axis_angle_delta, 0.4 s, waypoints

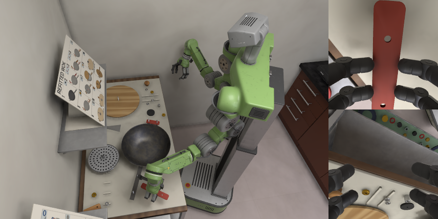R 416 -405 128, 23 32 -92, -82 58 0, 66, tips 18 -41 142, 18 41 143, -18 41 142, -18 -41 143. L 316 476 88, 0 1 -100, -12 -99 -1, 24, tips 18 23 130, 18 -18 130, -18 -19 130, -18 21 131. Base. Camera 170 883 1327, 16 -61 -78, -96 -29 2

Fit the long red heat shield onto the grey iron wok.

right position: 0.0 0.0 0.0; gripper: 6.6; thumb: 0.0 0.0 0.0; index: 0.0 0.0 0.0; middle: 0.0 0.0 0.1; ring: 0.0 0.0 0.0
left position: 2.5 -1.9 3.5; rotation: -0.01 -0.01 -1.00 25.1; gripper: 1.0; thumb: 0.0 -0.6 -0.3; index: 0.0 1.2 -0.6; middle: 0.0 1.2 -0.6; ring: 0.0 -1.4 -0.7
base: 0.0 0.0 0.0
